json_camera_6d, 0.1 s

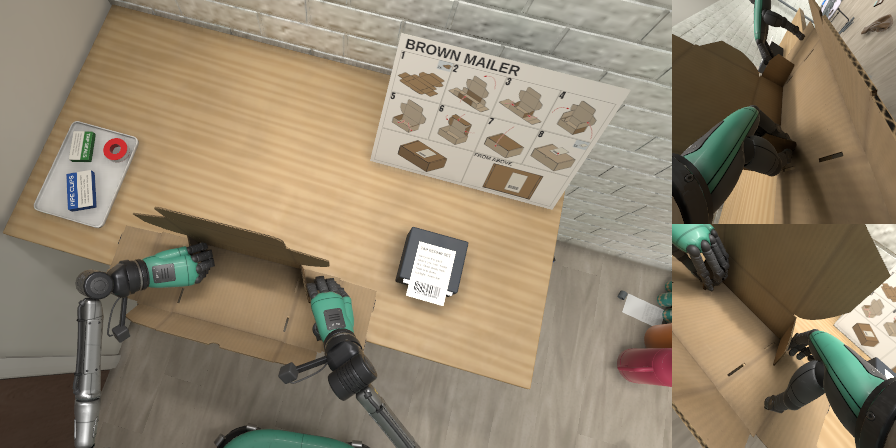R -41 178 976, -20 15 97, -14 -98 13, 81, tips 15 0 125, 20 96 125, 4 95 125, -12 95 122, -28 95 107. L -285 90 1016, 22 -13 97, -97 6 23, 0, tips 13 -38 122, 21 -53 126, 4 -50 123, -12 -57 121, -27 -63 109. Base. Camera 1874, 0 -25 -97
{"right": {"position": [-0.041, 0.178, 0.976], "rotation": [-0.970, 0.110, -0.217, -0.140, -0.982, 0.128], "gripper": 0.081, "thumb": [0.015, 0.000, 0.125], "index": [0.020, 0.096, 0.125], "middle": [0.004, 0.095, 0.125], "ring": [-0.012, 0.095, 0.122], "little": [-0.028, 0.095, 0.107]}, "left": {"position": [-0.285, 0.090, 1.016], "rotation": [0.087, 0.990, 0.115, -0.972, 0.059, 0.228], "gripper": 0.000, "thumb": [0.013, -0.038, 0.122], "index": [0.021, -0.053, 0.126], "middle": [0.004, -0.050, 0.123], "ring": [-0.012, -0.057, 0.121], "little": [-0.027, -0.063, 0.109]}, "base": [0.000, 0.000, 0.000]}

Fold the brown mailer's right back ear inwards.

{"right": {"position": [-0.076, 0.177, 0.979], "rotation": [-0.986, 0.146, -0.085, -0.156, -0.979, 0.132], "gripper": 0.080, "thumb": [0.015, -0.001, 0.125], "index": [0.021, 0.094, 0.125], "middle": [0.004, 0.094, 0.125], "ring": [-0.012, 0.095, 0.122], "little": [-0.028, 0.095, 0.107]}, "left": {"position": [-0.284, 0.094, 1.032], "rotation": [0.077, 0.992, 0.100, -0.972, 0.052, 0.228], "gripper": 0.000, "thumb": [0.017, -0.049, 0.119], "index": [0.020, -0.040, 0.122], "middle": [0.004, -0.049, 0.122], "ring": [-0.012, -0.058, 0.121], "little": [-0.027, -0.064, 0.109]}, "base": [0.000, 0.000, -0.001]}
